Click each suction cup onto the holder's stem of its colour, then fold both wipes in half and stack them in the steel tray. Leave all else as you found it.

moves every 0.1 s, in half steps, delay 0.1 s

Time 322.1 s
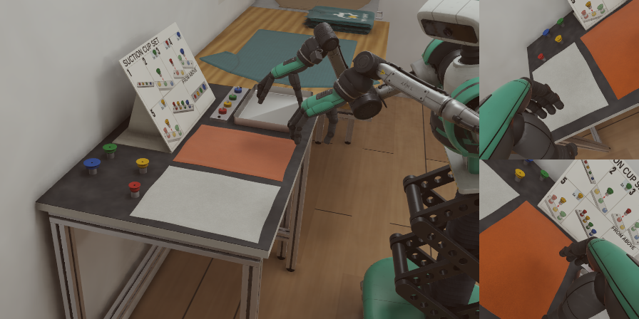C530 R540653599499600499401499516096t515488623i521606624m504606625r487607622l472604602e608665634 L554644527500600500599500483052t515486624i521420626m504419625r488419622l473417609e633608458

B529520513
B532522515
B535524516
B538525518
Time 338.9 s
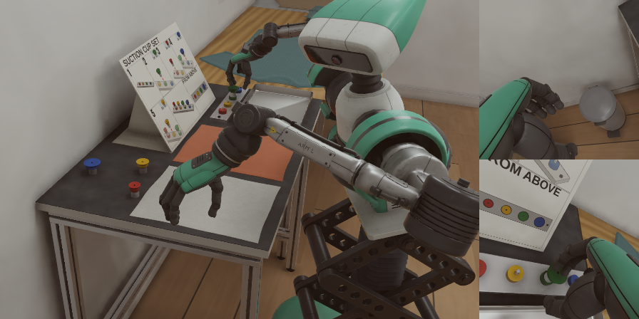C530 R510670676499600501422499562032t516526623i523573625m506573625r490540564l479539558e612606642 L490644449500600500600500508052t515486624i521420626m504419625r488419622l473417609e584608401

R456486396498474499500
R452500394498474499500e470512519
R452500394498474499500e464516523
R453500393500472500500e457520524
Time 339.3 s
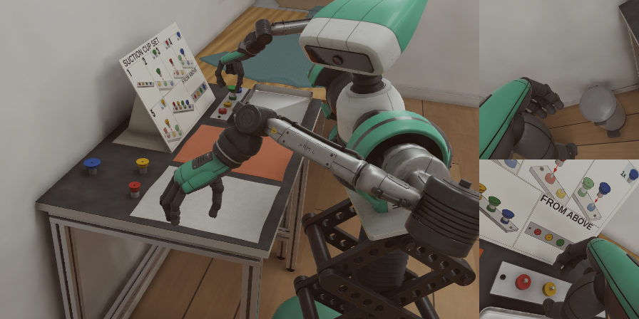C530 R502666656500600500412499548042t515519624i524575626m506575625r490540566l479539560e608606644 L491644448500600500600500508052t515486624i521420626m504419625r488419622l473417609e584608401

R455500393500472500500e450516524
R455500391500472500500e441520525
R453498393497474501500
R453500393497474501500
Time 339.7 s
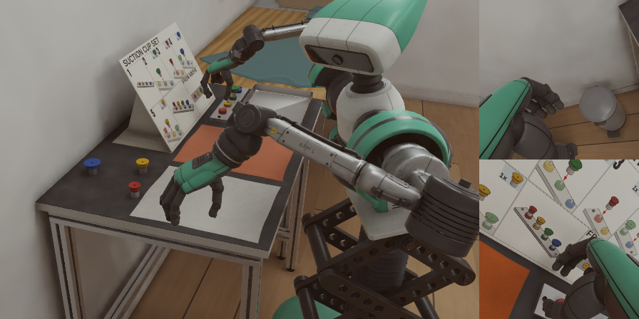C530 R493666635500600501405500530042t515518624i524575626m506575625r490540566l479539560e598610649 L491644448500600500600500508052t515486624i521420626m504419625r488419622l473417609e584608401

R455502393500474500500
R455500393500472500500
R453500393500472500500
R453500393499474502500
